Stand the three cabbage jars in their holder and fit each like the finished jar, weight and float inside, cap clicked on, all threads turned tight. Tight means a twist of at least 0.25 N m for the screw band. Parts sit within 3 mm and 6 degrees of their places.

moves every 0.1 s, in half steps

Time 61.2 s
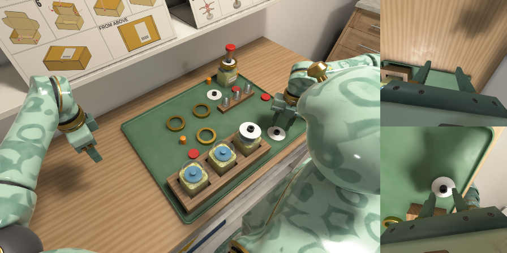C552 R578653364495599489592500460040e653598378 L427621322500600500441500580060e438571252

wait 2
R501498498
hold
R501502498
R499518497
R497532497500500500490
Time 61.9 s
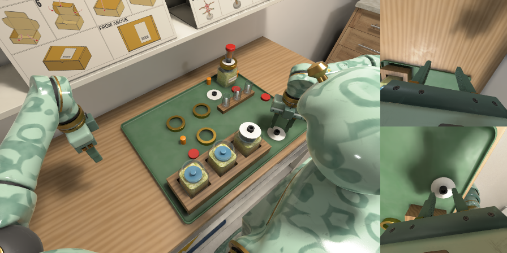C552 R578656364495599489592500460039e653599378 L427621323500600500441500580060e438571252

R499532497
R499526497
R501514498
hold
R501498498
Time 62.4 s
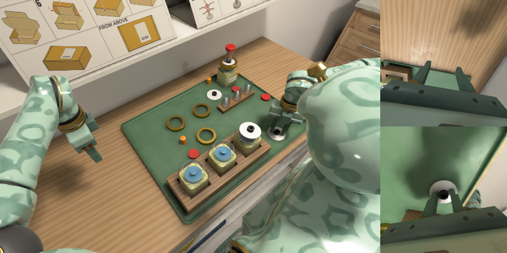C552 R578661364495599489592500460030e652601378 L427621323500600500441500580060e438571252

R501498498500500500470
hold
hold
hold
R498494499
R491466495
